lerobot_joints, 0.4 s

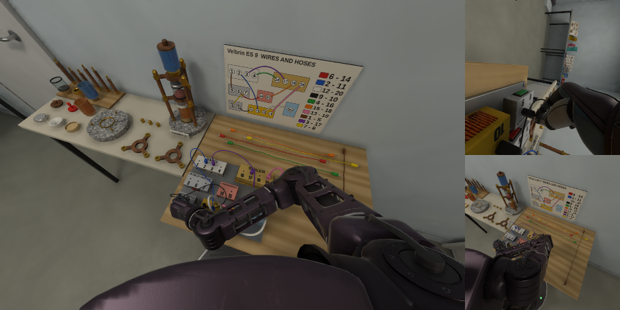R joints 45 13 -110 119 -20 -72 17, 317 136 75, 77 0 -64, 0 100 0, 0, tips 10 35 104, 14 45 106, 6 37 55, -9 35 49, -18 34 44. Torso joints 718. Base. Head -5 57. Camera 119 -7 646, 54 -4 -84, -8 -100 0
{"j1.pos": 45.0, "j2.pos": 13.2, "j3.pos": -109.7, "j4.pos": 118.6, "j5.pos": -20.1, "j6.pos": -72.1, "j7.pos": 16.5, "grip.pos": 0, "thumb_x.pos": 9.7, "thumb_y.pos": 35.1, "thumb_z.pos": 104.2, "index_x.pos": 14.0, "index_y.pos": 44.8, "index_z.pos": 105.7, "middle_x.pos": 5.6, "middle_y.pos": 37.1, "middle_z.pos": 54.9, "ring_x.pos": -8.6, "ring_y.pos": 34.6, "ring_z.pos": 49.0, "little_x.pos": -17.8, "little_y.pos": 34.2, "little_z.pos": 44.4, "t1.pos": 718.1, "forward.pos": 0.0, "left.pos": 0.0, "turn_left.pos": 0.0, "pan.pos": -4.8, "tilt.pos": 57.3}

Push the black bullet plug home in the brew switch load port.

{"j1.pos": 45.3, "j2.pos": 13.1, "j3.pos": -109.3, "j4.pos": 119.8, "j5.pos": -19.4, "j6.pos": -73.2, "j7.pos": 15.8, "grip.pos": 13, "thumb_x.pos": 12.9, "thumb_y.pos": 22.5, "thumb_z.pos": 103.9, "index_x.pos": 12.0, "index_y.pos": 55.8, "index_z.pos": 104.6, "middle_x.pos": 5.6, "middle_y.pos": 36.1, "middle_z.pos": 60.9, "ring_x.pos": -8.6, "ring_y.pos": 34.2, "ring_z.pos": 54.2, "little_x.pos": -17.7, "little_y.pos": 33.3, "little_z.pos": 48.6, "t1.pos": 718.4, "forward.pos": 0.1, "left.pos": -0.2, "turn_left.pos": 0.0, "pan.pos": -4.9, "tilt.pos": 57.2}
